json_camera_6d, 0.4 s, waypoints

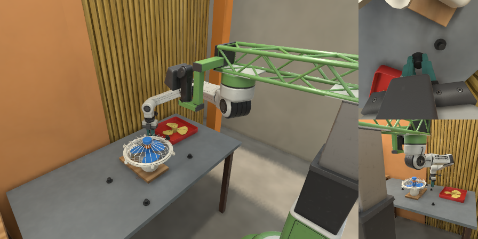R -193 114 1430, 1 88 48, -98 -8 17, 18. Base. Camera 873, -1 -88 -48
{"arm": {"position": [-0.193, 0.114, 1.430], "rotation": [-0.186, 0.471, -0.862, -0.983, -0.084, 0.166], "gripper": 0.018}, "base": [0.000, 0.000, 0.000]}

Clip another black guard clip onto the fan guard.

{"arm": {"position": [-0.208, 0.064, 1.342], "rotation": [0.088, 0.472, -0.877, -0.996, 0.050, -0.074], "gripper": 0.000}, "base": [0.000, 0.000, 0.000]}
